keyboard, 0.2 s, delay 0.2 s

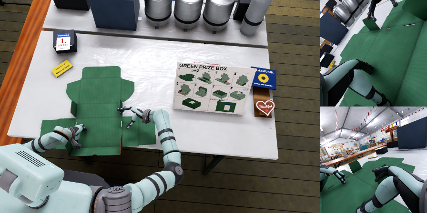R -159 1278 492, -78 50 -37, -44 -1 90, 81, tips 13 -8 104, 31 95 101, 5 78 106. L -381 1318 407, -7 98 -19, -31 -20 -93, 81, tips 13 8 104, 18 -89 104, 3 -82 105. Base. Camera 2111, 2 91 40, 100 -2 0

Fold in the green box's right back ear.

R> a6 f12 w3 i2 q1 l3 index -3 -5 1 middle 1 4 -1 L> f1 w1 index 0 1 0 middle 1 -2 -1
